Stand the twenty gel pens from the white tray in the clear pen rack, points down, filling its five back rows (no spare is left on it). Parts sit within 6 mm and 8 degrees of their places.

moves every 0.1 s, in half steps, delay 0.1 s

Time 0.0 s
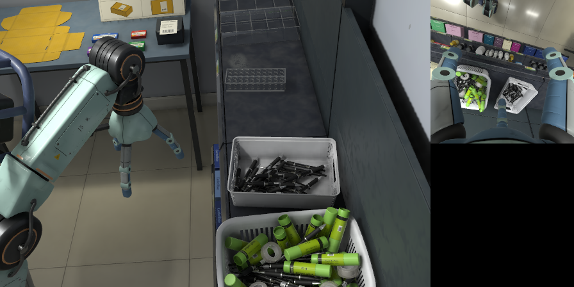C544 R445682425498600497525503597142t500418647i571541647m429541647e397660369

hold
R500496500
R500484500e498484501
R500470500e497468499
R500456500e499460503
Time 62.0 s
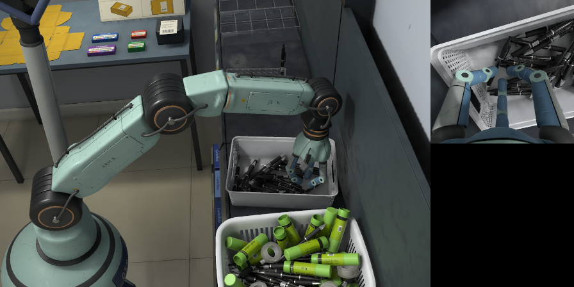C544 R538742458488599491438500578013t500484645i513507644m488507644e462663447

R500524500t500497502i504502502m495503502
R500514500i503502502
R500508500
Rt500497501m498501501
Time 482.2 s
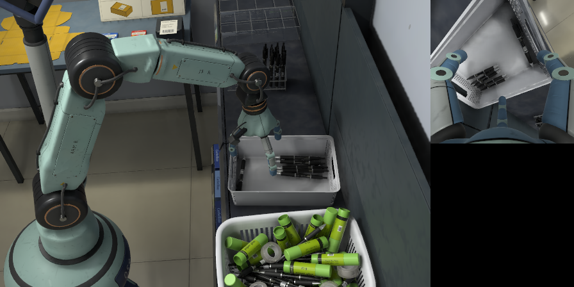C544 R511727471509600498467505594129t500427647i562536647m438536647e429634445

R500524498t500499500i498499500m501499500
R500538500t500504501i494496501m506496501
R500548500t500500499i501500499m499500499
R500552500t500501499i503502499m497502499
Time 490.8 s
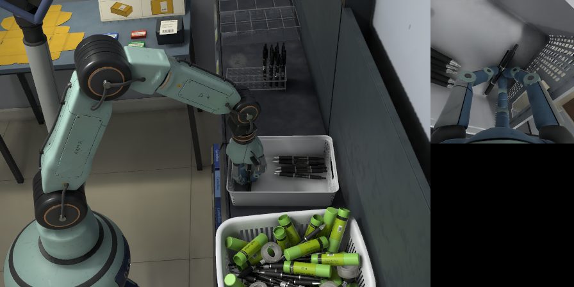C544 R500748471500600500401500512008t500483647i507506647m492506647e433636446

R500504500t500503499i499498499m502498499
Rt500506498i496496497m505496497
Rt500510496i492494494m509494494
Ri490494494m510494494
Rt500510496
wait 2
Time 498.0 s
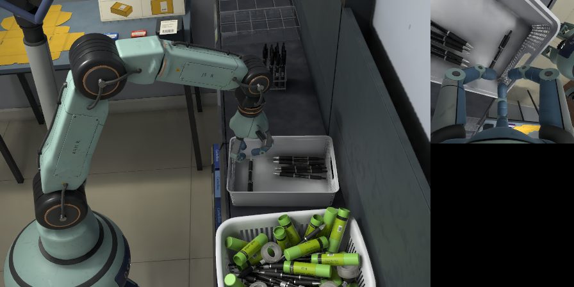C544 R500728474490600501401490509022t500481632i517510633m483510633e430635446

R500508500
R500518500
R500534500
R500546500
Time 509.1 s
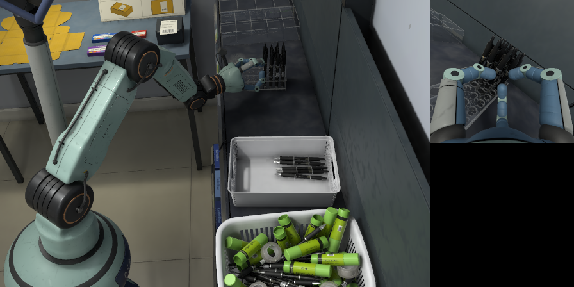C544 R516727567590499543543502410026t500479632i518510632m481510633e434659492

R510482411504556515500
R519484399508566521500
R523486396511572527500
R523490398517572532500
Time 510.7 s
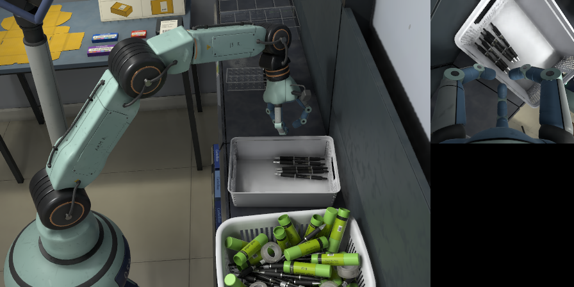C544 R530721484508598481401507490025t500479632i518510632m482510633e447648456

R510492459529518511500
R504498478515510506500
R501500492506504503500
hold
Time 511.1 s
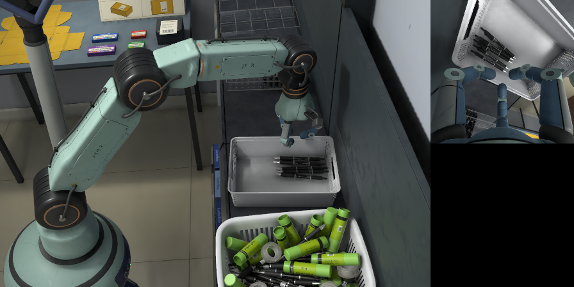C544 R531719476500600500400500502025t500479632i518510632m482510633e449648451

hold
Rt500488501i510506501m490506500
Rt500485507i521512514m479512514
Rt500468514i525515513m475515513
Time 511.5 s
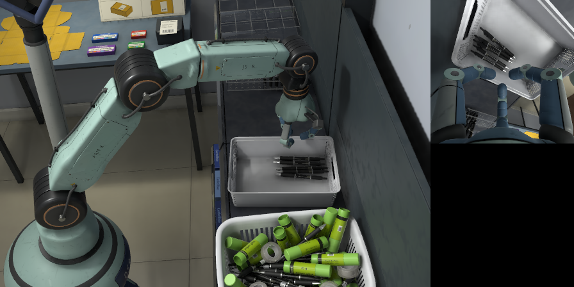C544 R531720476500600500400500502035t500474633i522513633m478512633e449648451

Rt500468512i532518511m468519511
Rt500462507i535520503m465520503
Rt500471502i525514502m474515501
Rt500479499i517510499m483510499
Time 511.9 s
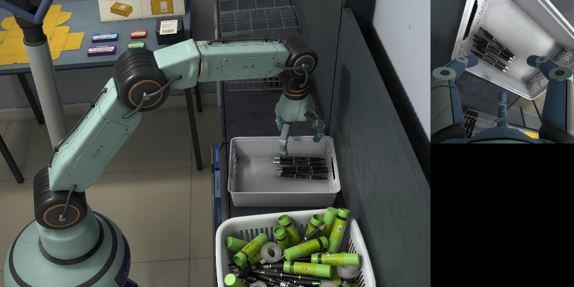C544 R531720476500600500400500502121t500433648i560535648m440535648e449648451

hold
Rt500495499
Rt500504500i496498500m504497500
R503502494499500506500t500509500
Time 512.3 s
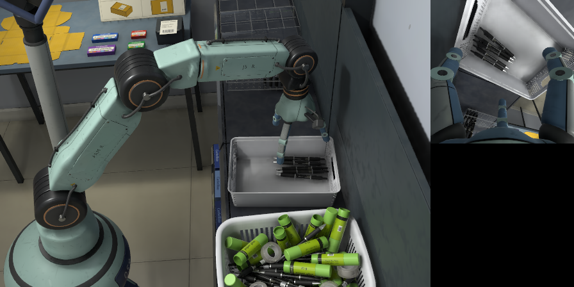C544 R531720476500600500400500502142t500418647i571541647m429541647e449648451

R503506488501500512500t500507500
R506510485500500516500t500504500i497498500m503498500
R504512480500500518500i497498500m503498500
R504510482500500518500t500501500i497498500m503498500
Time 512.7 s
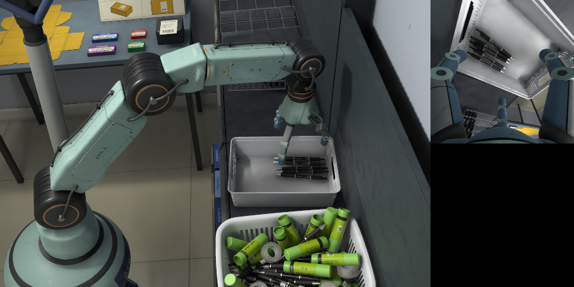C544 R532721474491600500400491502133t500427647i565538647m435537647e455654451

R501510486501500514500t500500501
R501516492t500505501i493496502m507496502
R500524498500500502500t500501500i498499500m502499500
R500540502t500505500i493496501m507496501
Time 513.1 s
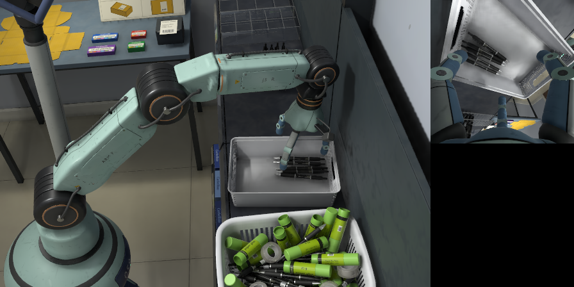C544 R532724471483599500401483501124t500429648i561535648m439535648e459658450

R500556502t500499500i500500499m500500499
R500564500t500498499i503502499m497502499
R500564498
R498556500
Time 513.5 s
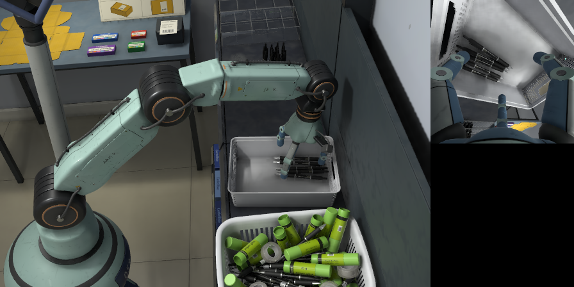C544 R532736471482598500402482502123t500429647i560535647m440534647e460660451

R498544500
R496526498
R490514495
R481506490
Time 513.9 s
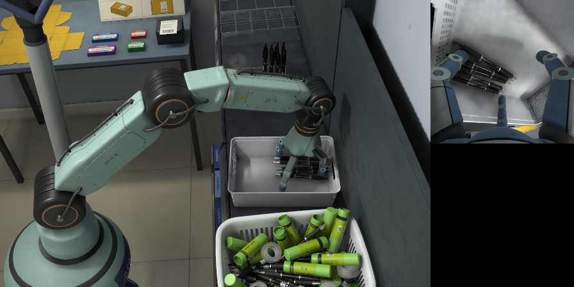C544 R531744471483598500402483502127t500428647i562536647m438536647e461660451

R473500487
R469498485
R468498482
R470500483
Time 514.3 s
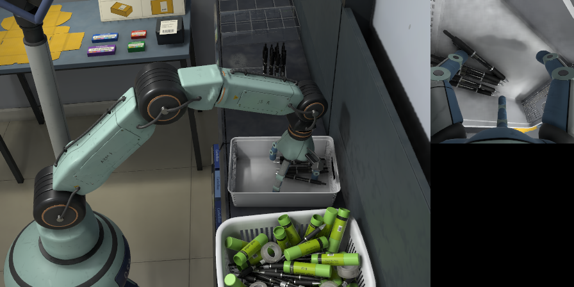C544 R525745468483599500401483502127t500428647i562536647m438536647e456654449

R473498485
R483492490
R490486495
R496484498
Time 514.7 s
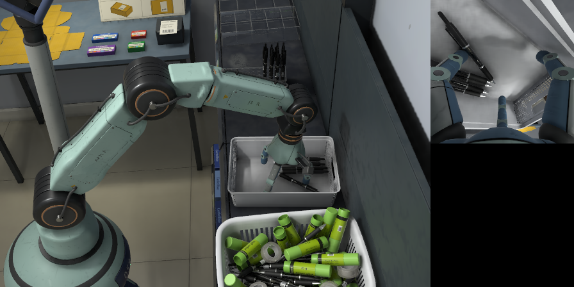C544 R521744465483599500401483502127t500428647i562536647m438536647e452650447

R498486500
hold
hold
hold
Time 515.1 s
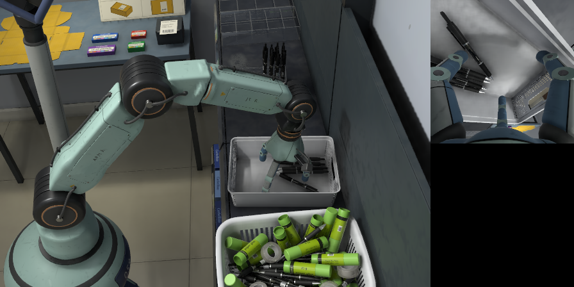C544 R520741465483599500402483502127t500428647i562536647m438536647e452650447

Rt500514500i491494500m509495500
R502498500
Rt500512500i491495500m509495500
Rt500505500i491495500m509495500
Ri490495500m510495500
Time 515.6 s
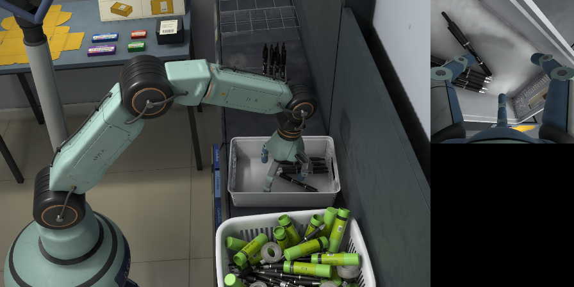C544 R520741465483599500402483502104t500441647i553530647m447530647e452650447

Rt500503500i490495500m510495500
Rt500505500i490494500m510495500
Rt500508500i490494496m510494496
Rt500508500i490494492m510494493
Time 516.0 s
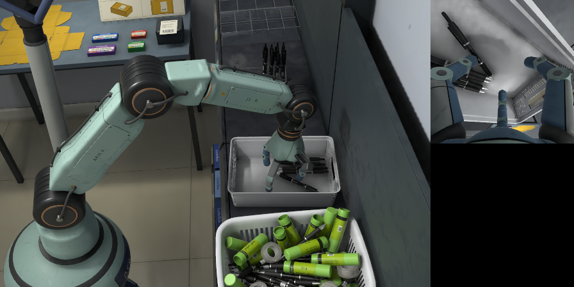C544 R520741465483599500402483502084t500446647i541524647m458525647e452650447

Rt500508500i490494489m510494489
Rt500511494i490494489m510494489
Rt500512491i490494493m510494492
Rt500512488i491495496m509494496
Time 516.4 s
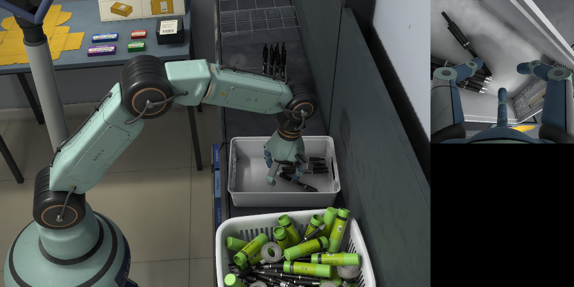C544 R520741465483599500402483502055t500458644i528516635m472517635e452650447

Rt500512491i492496499m508495499
Rt500509494
Rt500507498i497498500
Rt500505499
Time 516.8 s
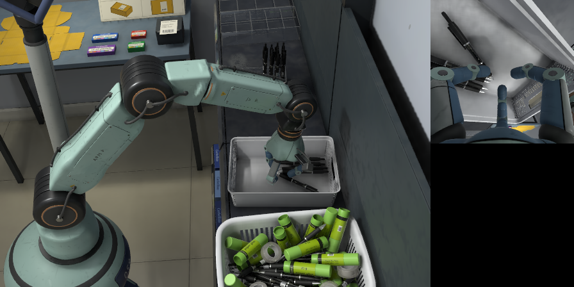C544 R520741465483599500402483502033t500472633i520512633m480511633e452650447

Rt500504500
Rt500502500
Rt500503500
R500498500
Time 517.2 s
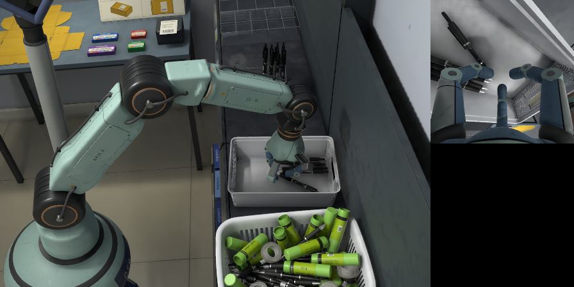C544 R520741465483599500402483502029t500476633i519511633m481511633e452650447

R500496500
R500494500
R500494500
R500492500
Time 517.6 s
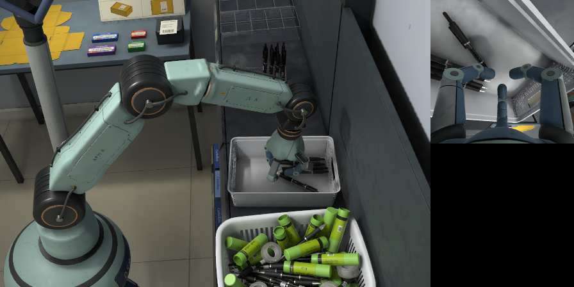C544 R520740465483599500401483502028t500478633i519511633m481511633e452650447

R500492500
R500490500
R500488500
R500486500
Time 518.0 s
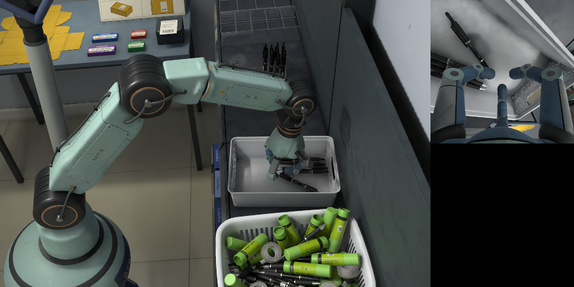C544 R520738465483599500401483502028t500478633i519511633m481511633e451649447

R500484500
R500480500
R500478500
R500478502
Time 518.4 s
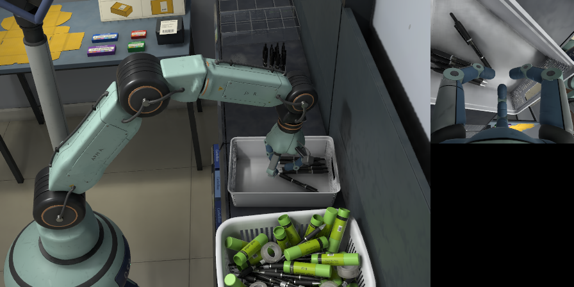C544 R520734465483599500401483502028t500478633i519511633m481511633e450648447

R502478502
R506480503498502498500
R510480505499504494500
R513480507499506492500
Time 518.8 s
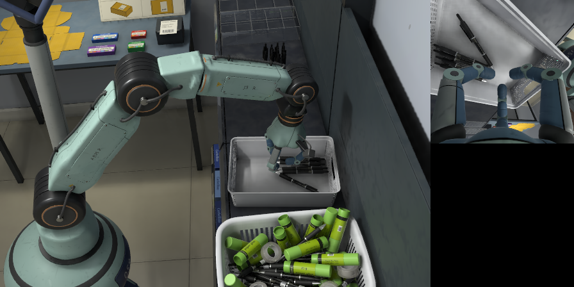C544 R522729466485599500401485503028t500478633i519511633m481511633e449647447

R515480510499506492500
R515480510499506492500
R517480510501506490500
R517480510501506490500
